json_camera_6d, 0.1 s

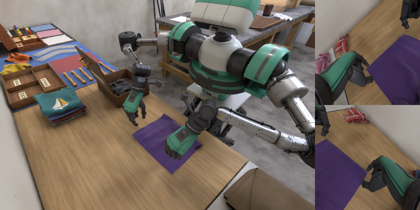R -79 68 792, 20 72 66, -60 62 -50, 20, tips 14 23 124, 15 72 126, 7 44 74, -10 40 66, -21 39 59. L 70 171 668, 7 65 76, 87 -41 27, 20, tips 15 -22 124, 15 -71 125, 7 -44 74, -10 -40 66, -22 -39 59. Base. Camera 641, 0 -78 -63
{"right": {"position": [-0.079, 0.068, 0.792], "rotation": [0.774, 0.300, -0.557, -0.601, 0.623, -0.500], "gripper": 0.020, "thumb": [0.014, 0.023, 0.124], "index": [0.015, 0.072, 0.126], "middle": [0.007, 0.044, 0.074], "ring": [-0.010, 0.040, 0.066], "little": [-0.021, 0.039, 0.059]}, "left": {"position": [0.070, 0.171, 0.668], "rotation": [-0.488, -0.642, 0.592, 0.870, -0.413, 0.268], "gripper": 0.020, "thumb": [0.015, -0.022, 0.124], "index": [0.015, -0.071, 0.125], "middle": [0.007, -0.044, 0.074], "ring": [-0.010, -0.040, 0.066], "little": [-0.022, -0.039, 0.059]}, "base": [0.000, 0.000, 0.000]}

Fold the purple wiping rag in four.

{"right": {"position": [-0.098, 0.097, 0.796], "rotation": [0.758, 0.332, -0.561, -0.638, 0.556, -0.533], "gripper": 0.020, "thumb": [0.015, 0.022, 0.124], "index": [0.015, 0.072, 0.125], "middle": [0.007, 0.044, 0.074], "ring": [-0.010, 0.040, 0.066], "little": [-0.021, 0.039, 0.059]}, "left": {"position": [0.054, 0.202, 0.669], "rotation": [-0.507, -0.626, 0.593, 0.862, -0.378, 0.338], "gripper": 0.020, "thumb": [0.016, -0.022, 0.124], "index": [0.015, -0.070, 0.125], "middle": [0.006, -0.044, 0.074], "ring": [-0.010, -0.041, 0.066], "little": [-0.021, -0.039, 0.059]}, "base": [0.000, 0.000, 0.000]}
